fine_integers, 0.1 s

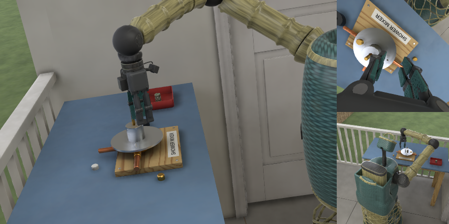R 658 99 162, 0 0 -100, -61 79 0, 43. Base. Camera 163 1272 702, 30 -87 -39, -95 -27 -15
65804,9947,16188,-10125,29716,-44,4345,0,0,0

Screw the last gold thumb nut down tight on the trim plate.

63277,13832,13870,-15489,27302,-33,4348,1,2,0
